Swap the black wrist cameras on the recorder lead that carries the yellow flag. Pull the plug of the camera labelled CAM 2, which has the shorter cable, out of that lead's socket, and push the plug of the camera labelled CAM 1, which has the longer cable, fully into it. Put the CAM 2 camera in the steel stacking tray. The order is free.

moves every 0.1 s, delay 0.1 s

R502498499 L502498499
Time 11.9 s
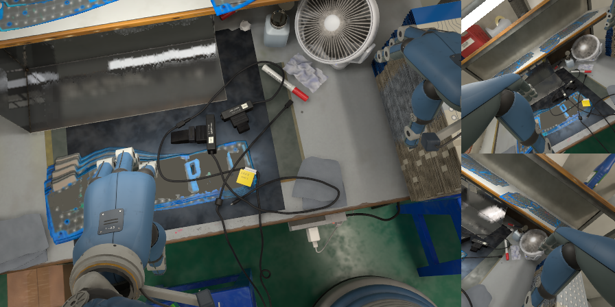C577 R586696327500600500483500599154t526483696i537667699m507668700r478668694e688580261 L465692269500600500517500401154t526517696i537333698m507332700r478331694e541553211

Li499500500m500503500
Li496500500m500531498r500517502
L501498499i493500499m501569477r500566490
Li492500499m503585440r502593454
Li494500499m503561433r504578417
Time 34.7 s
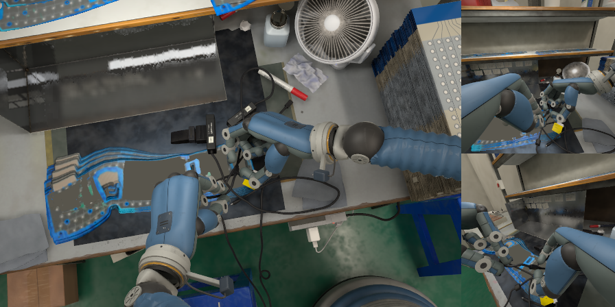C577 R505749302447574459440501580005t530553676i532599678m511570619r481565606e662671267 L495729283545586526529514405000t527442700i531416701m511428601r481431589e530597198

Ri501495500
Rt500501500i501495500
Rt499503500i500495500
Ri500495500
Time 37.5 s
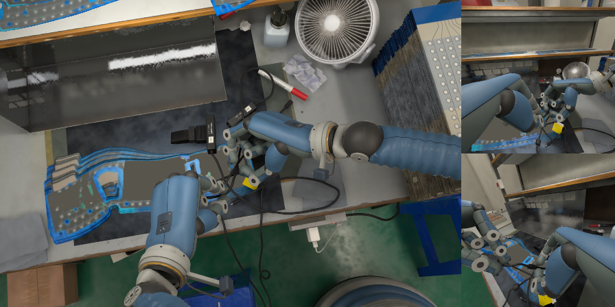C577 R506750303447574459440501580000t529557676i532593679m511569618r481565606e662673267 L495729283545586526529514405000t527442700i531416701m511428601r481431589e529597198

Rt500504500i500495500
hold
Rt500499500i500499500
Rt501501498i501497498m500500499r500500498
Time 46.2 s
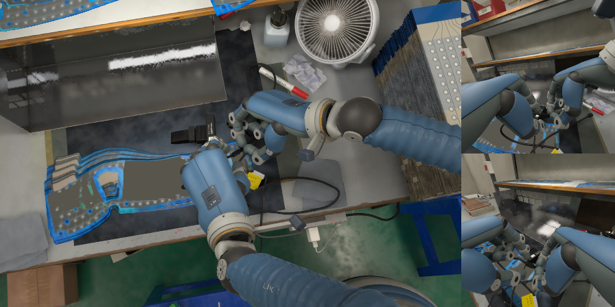C577 R510744313462585465444509582000t529562676i533587678m511572601r481569590e653668261 L501737305517588544561525425010t526451698i529399700m510430619r482435606e558600215

L506498505496501504500
L505498503
L504498502499500502500
L502498500
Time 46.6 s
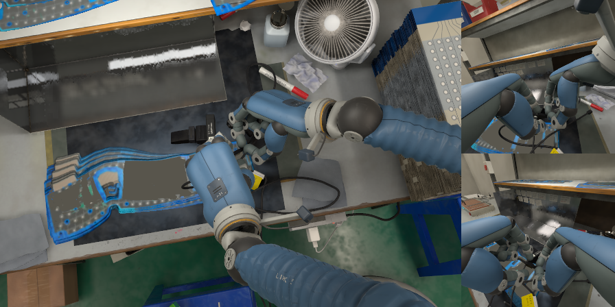C577 R510744313462585465444509582000t529562676i533587678m511572601r481569590e653668261 L503737306514591539559524423010t526451698i529399700m510430619r482435606e563600216

Lt500495500i501503500
Lt500494500
Li501503500
Lt500495500i500503500
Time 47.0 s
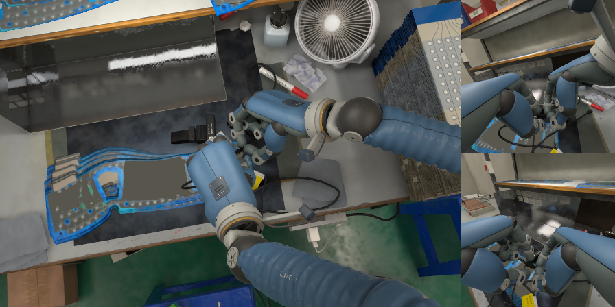C577 R510744313462585465444509582000t529562676i533587678m511572601r481569590e653668261 L503737307513591539560524423005t527447698i530401700m510430619r482435606e564600216

Lt500496500i500503500
Lt500496500i499503500
Lt500496500i500503500
Lt500501500i500504501
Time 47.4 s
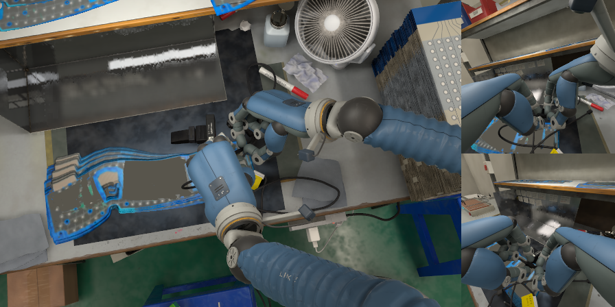C577 R510744313462585465444509582000t529562676i533587678m511572601r481569590e653668261 L503737307513591539560524423000t527442698i530405700m510430619r482435606e564600216

hold
Li500505500
Li501508500
Lt500494499i501507498
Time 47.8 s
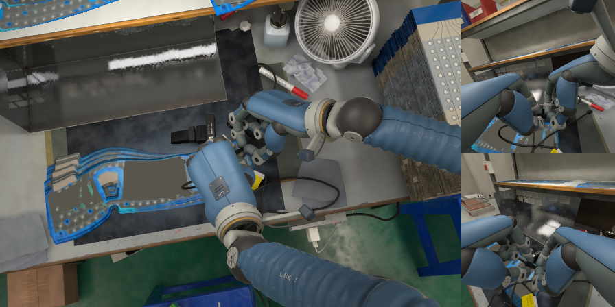C577 R510744313462585465444509582000t529562676i533587678m511572601r481569590e653668261 L503737307513591539560524423000t527443698i530408701m510430619r482435606e564600216

Lt501484495i502515494m501500496r500499496
Lt502474491i504523489m501501495r500500495
Lt503473490i505525489m500501495r500500495
Li505526490m500500495r500500495
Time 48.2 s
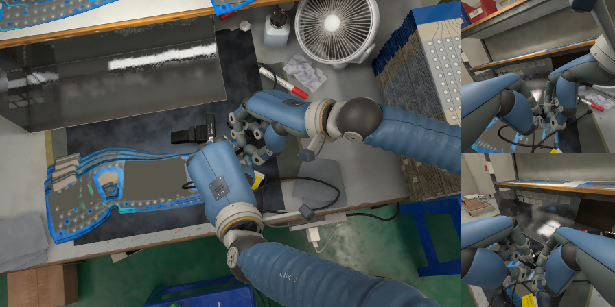C577 R510744313462585465444509582000t529562676i533587678m511572601r481569590e653668261 L503737307513591539560524423000t526440697i530411700m511431616r482435603e564600216

Lt504475491m500500495r500500495
Lm500500495r500499496
Lm500500495r500499496
Li502526489m500500495r500499496
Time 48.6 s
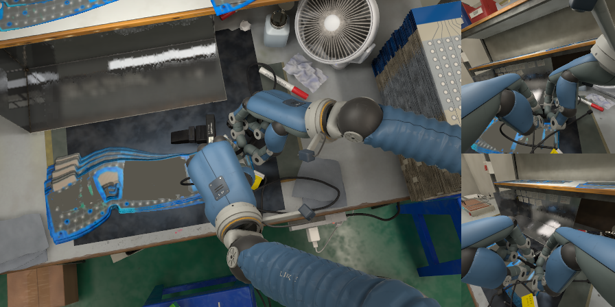C577 R510744313462585465444509582000t529562676i533587678m511572601r481569590e653668261 L503737307513591539560524424000t526439697i532412700m511431610r482435597e564600216

Lm500500495r500499496
R503498499t503518491i504483491
R505498499t503519490i504482490 Lt506475491m500498497r500498497
R507498500
